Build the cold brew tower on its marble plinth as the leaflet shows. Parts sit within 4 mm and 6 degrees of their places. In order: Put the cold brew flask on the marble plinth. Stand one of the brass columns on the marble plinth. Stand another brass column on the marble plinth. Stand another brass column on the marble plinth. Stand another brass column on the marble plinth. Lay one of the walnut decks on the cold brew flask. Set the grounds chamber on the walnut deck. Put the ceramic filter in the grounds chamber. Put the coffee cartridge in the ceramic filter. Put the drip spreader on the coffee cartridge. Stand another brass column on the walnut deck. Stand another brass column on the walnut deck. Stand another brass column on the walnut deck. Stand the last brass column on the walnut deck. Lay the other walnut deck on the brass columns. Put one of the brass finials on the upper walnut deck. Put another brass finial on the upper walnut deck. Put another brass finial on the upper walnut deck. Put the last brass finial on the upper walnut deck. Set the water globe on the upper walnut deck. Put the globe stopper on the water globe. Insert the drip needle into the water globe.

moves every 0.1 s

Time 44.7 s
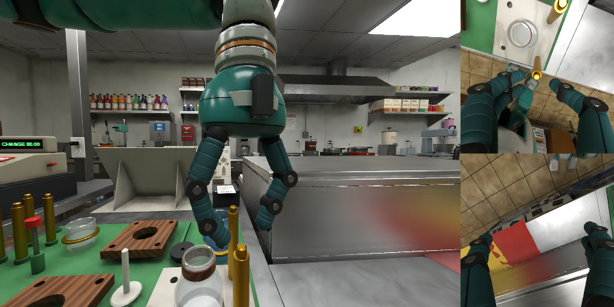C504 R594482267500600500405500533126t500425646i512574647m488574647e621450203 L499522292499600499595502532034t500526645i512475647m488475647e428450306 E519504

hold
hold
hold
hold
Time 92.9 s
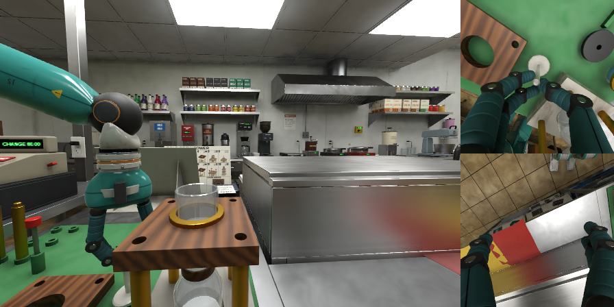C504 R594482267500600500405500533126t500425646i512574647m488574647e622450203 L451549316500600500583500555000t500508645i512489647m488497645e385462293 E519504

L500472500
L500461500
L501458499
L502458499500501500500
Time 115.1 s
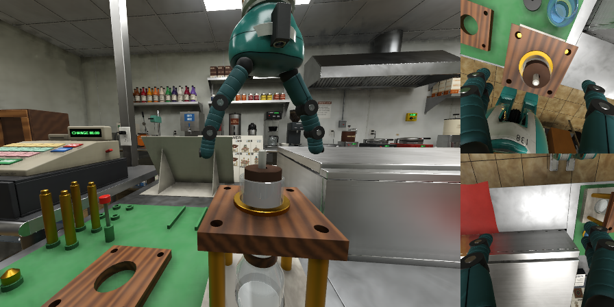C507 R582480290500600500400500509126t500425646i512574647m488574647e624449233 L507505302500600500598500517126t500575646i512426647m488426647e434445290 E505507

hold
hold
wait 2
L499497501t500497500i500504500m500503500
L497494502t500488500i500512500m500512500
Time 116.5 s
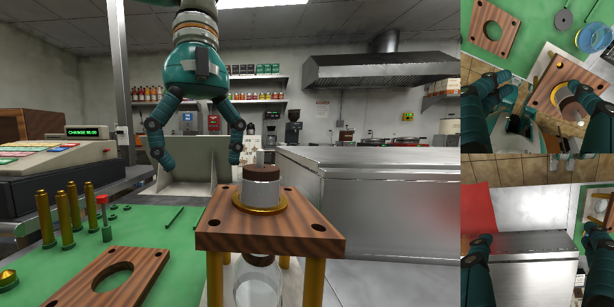C507 R582480290500600500400500508126t500425646i512574647m488574647e624449234 L483512309501600500593499536077t500552646i512458644m488459643e414449288 E505507

L466518504500492500500t500491499i500506493m500506493
L466519502500492501500t500491496i500504494m500503495
L466519501500492501500t500491492i500501497e473505489
L467519500500492500500t500493493i500501498e473505487
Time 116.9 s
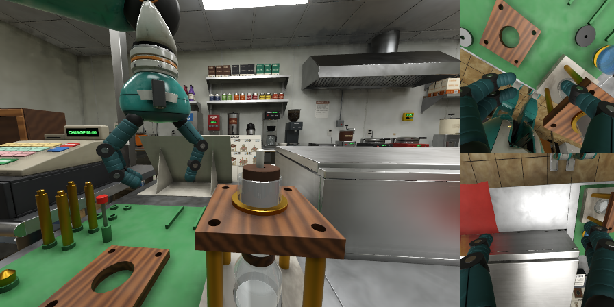C507 R582480290500600500400500508126t500425646i512574647m488574647e624449234 L468520310500600500588500547059t500541640i512464636m488464636e401452284 E505507

L467520499500492500500t500495503i500504499m500504499e473507487
L466520498500492500500t500502503i500499500m500500499e474507486
L466521497499492500500t500499495i500499500m500499500
L467519497500492500500t500496496i500501500m500501500
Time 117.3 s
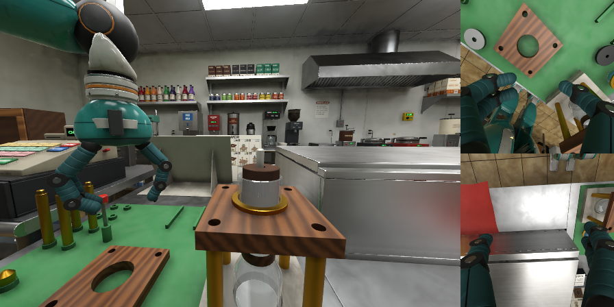C507 R582480290500600500400500508126t500425646i512574647m488574647e624449234 L454529309501600500582500558056t500538639i512465636m488465636e389455277 E505507

L468521495500492500500t500499495i500499500m500499500
L468521494500492500500t500500497m500499500
L468521494500492500500
L468521493500492500500
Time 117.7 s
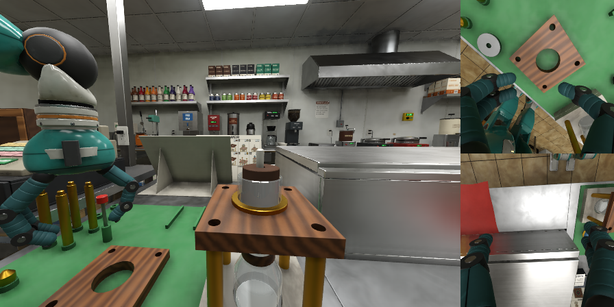C507 R582480290500600500400500508126t500425646i512574647m488574647e624449234 L439538306501600500574500567056t500537635i512464636m488464636e379459270 E505507

L469521491500492501500
L469522490500492500500
L470522489500492500500
L471522488500493500500
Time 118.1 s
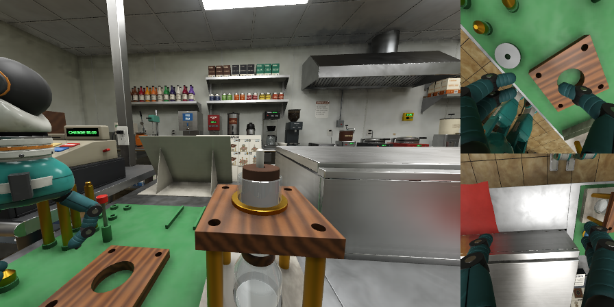C507 R582480290500600500400500508126t500425646i512574647m488574647e624449234 L426548302500600500565500576056t500537635i512464636m488464636e371462261 E505507

L472523488500493500500
L474523487500494500500e490501484
L479521487500495500500
L484518489500496500500
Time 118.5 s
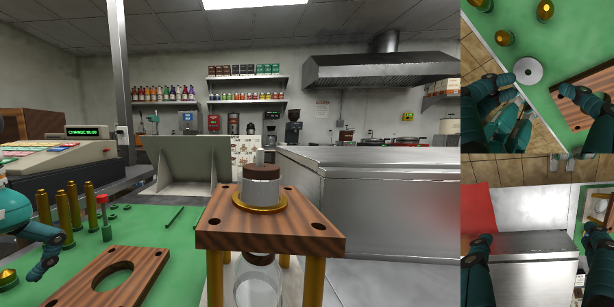C507 R582480290500600500400500508126t500425646i512574647m488574647e624449234 L416557296501600500558500581056t500537635i512464636m488464636e367463254 E505507

L491513493
L496509496500499501500
L499505499
hold
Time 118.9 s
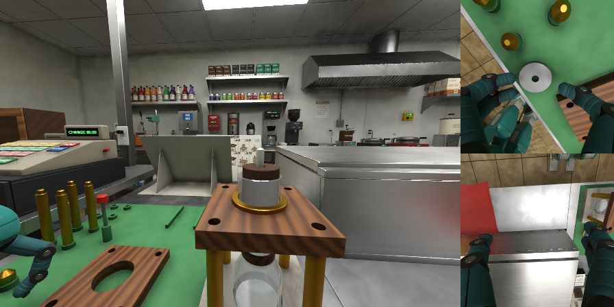C507 R582480290500600500400500508126t500425646i512574647m488574647e624449234 L414561294500600500557500582056t500537635i512464636m488464636e366464252 E505507

hold
hold
L499505499
L499512499
L500515499
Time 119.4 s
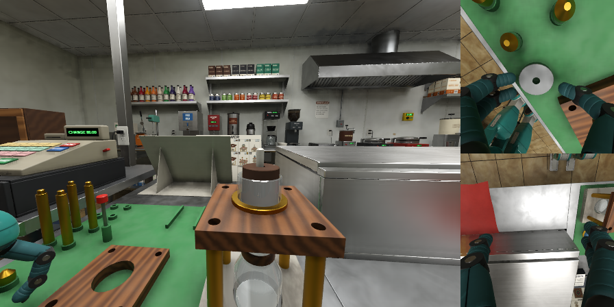C507 R582480290500600500400500508126t500425646i512574647m488574647e624449234 L414563294500600500557500582056t500537635i512464636m488464636e366465253 E505507

L500513500t500498498i500504495m500504495
L500509500t500488495i500512495m500512495
L500506500m500512496
L500504500t500491497i500498500
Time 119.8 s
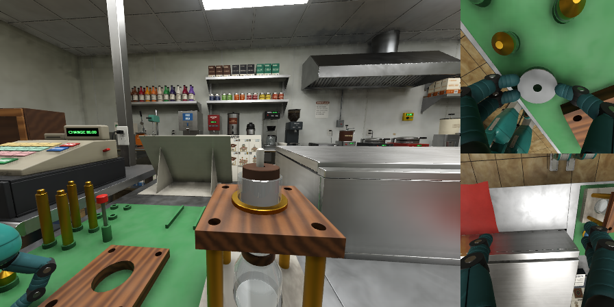C507 R582480290500600500400500508126t500425646i512574647m488574647e624449234 L414567294500600500557500582044t500532632i512470632m488470632e366467255 E505507

L500504500t500500502i500501500m500501500
Lt500494500i500506498m500505498
Lt500488498i500511496m500509497
hold
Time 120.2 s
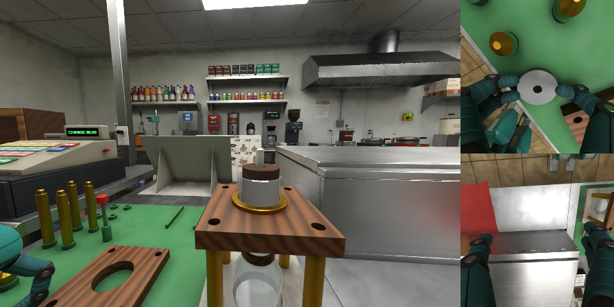C507 R582480290500600500400500508126t500425646i512574647m488574647e624449234 L414568294500600500557500582045t500532632i512470631m488470631e366467255 E505507

Lt500487494i500512495m500512495
Lt500487492
hold
Li500511496
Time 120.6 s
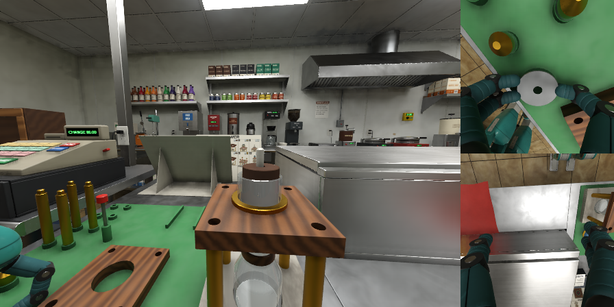C507 R582480290500600500400500508126t500425646i512574647m488574647e624449234 L414568294500600500557500582044t500532630i512471630m488471630e366467255 E505507

hold
L500497500
L500491500
L505480501
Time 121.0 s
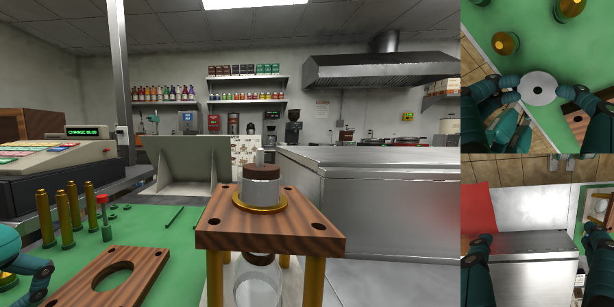C507 R582480290500600500400500508126t500425646i512574647m488574647e624449234 L414567294500600500557500582044t500532630i512471630m488471630e366467254 E505507

L514469501
L524463502500502500500
L532462503500503500500
L537464503500503500500e513489517
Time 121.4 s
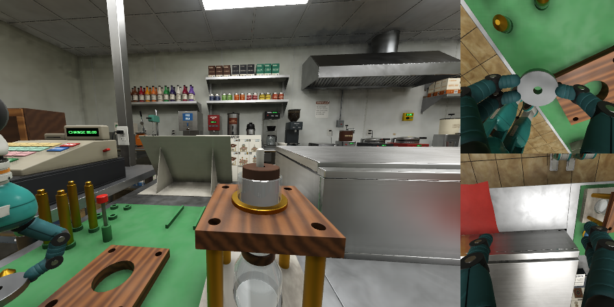C507 R582480290500600500400500508126t500425646i512574647m488574647e624449234 L423552295500600500559500581044t500532630i512471630m488471630e368462256 E505507

L540465503500503500500e517487521
L541466503499503500500e520488524
L541468503499504500500e523489525
L542469504500504500500
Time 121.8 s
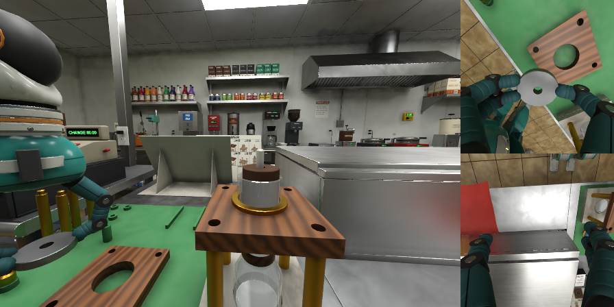C507 R582481290500600500400500508126t500425646i512574647m488574647e624449234 L441537296500600500563500578044t500532630i512471630m488471630e376457266 E505507

L543468504500503499500
L543470503499503499500
L543471504500504500500
L543471504500504500500
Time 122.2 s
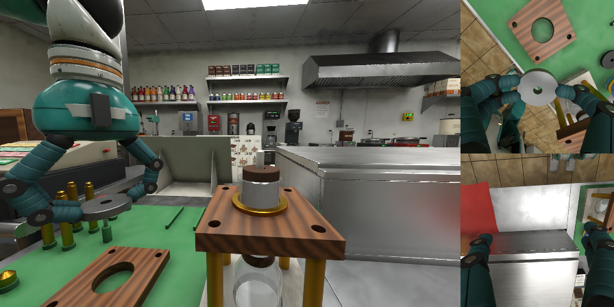C507 R582481290500600500400500508126t500425646i512574647m488574647e624449234 L460524298500600500567500574044t500532630i512471630m488471630e390453276 E505507

L544472503500503500500e537485519
L545473503500503500500e540484517
L545474504500504500500e541486515
L547475504500504499500
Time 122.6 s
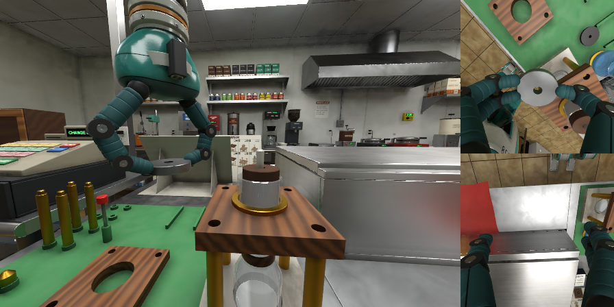C507 R582480290500600500400500508126t500425646i512574647m488574647e624449234 L479512300500600500571500570044t500532630i512471630m488471630e407446284 E505507

L547477504500504500500
L546481504500504500500
L545486504501504499500
L537494503501503499500
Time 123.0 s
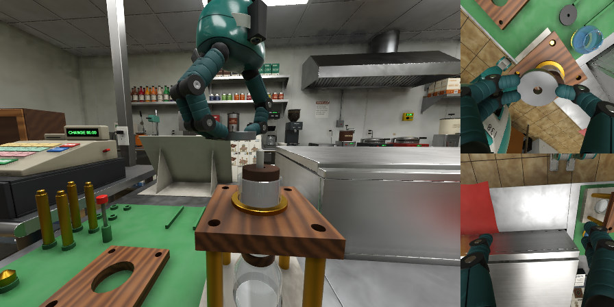C507 R582480290500600500400500508126t500425646i512574647m488574647e624449234 L500503302500600500575500566044t500532630i512471630m488471630e427443288 E505507

L523502502
L511505501500501500500
hold
hold
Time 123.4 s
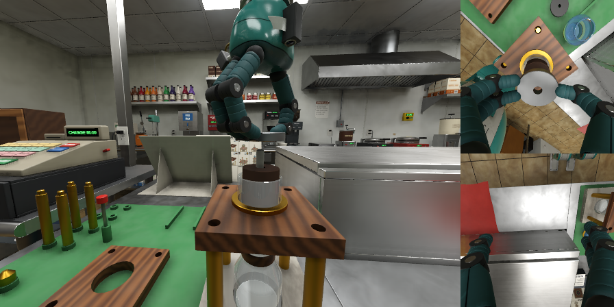C507 R582480290500600500400500508126t500425646i512574647m488574647e624449234 L507504302500600500576500565044t500532630i512471630m488471630e433444289 E505507

hold
hold
L499501501
L499503501
L498505500499500501500
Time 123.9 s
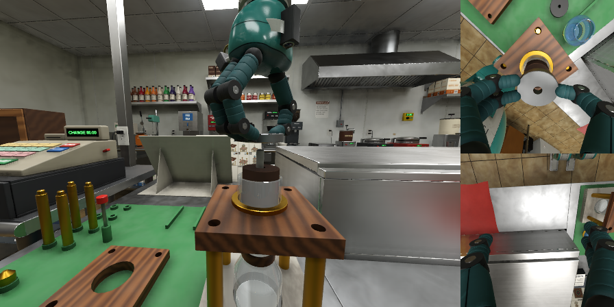C507 R582480290500600500400500508126t500425646i512574647m488574647e624449234 L506505303500600500576500565044t500532630i512471630m488471630e433444289 E505507

L498506500
L499506500499500500500
L500505500
L500505500
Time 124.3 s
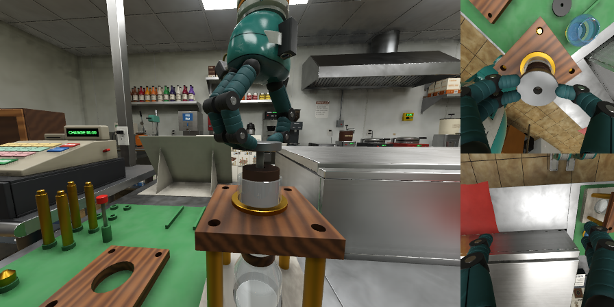C507 R582480290500600500400500508126t500425646i512574647m488574647e624449234 L506507303500600499576501565044t500532630i512471630m488471630e433446290 E505507

L500506499
L500506499
L501505500
L501505500
